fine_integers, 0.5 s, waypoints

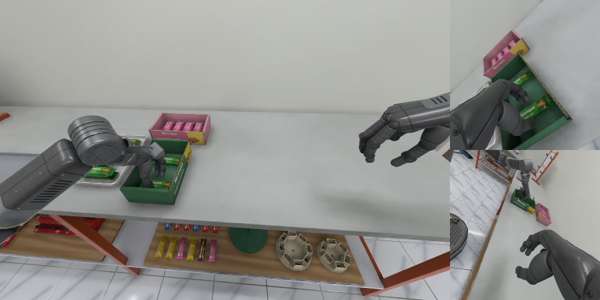R 472 -294 975, 2 4 -100, 31 95 4, 31, tips 15 24 125, 24 70 125, 6 70 125, -10 40 66, -21 39 59. L 514 243 822, -12 1 -99, -99 7 12, 35, tips 15 -21 125, 24 -71 125, 6 -71 126, -10 -41 58, -22 -41 53. Base. Head 4 28. Camera 203 6 1220, 75 6 -66, 7 -100 -2
47247,-29444,97499,4920,30923,594,3126,1494,2356,12451,2401,6977,12536,629,6987,12536,-983,3975,6560,-2136,3894,5922,51395,24257,82181,20820,-22404,-1383,3494,1467,-2108,12450,2386,-7119,12536,632,-7086,12576,-1028,-4148,5807,-2162,-4073,5277,0,0,0,693,4889

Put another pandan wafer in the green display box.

47241,-29487,97496,4919,30919,604,3149,1541,2314,12424,2446,7006,12545,627,7004,12542,-989,3982,6632,-2152,3898,5918,53767,29781,89124,21957,-21702,-962,3604,1475,-2037,12452,2383,-7164,12534,632,-7304,12576,-1020,-4129,6387,-2071,-3828,5740,0,5,1,685,4889
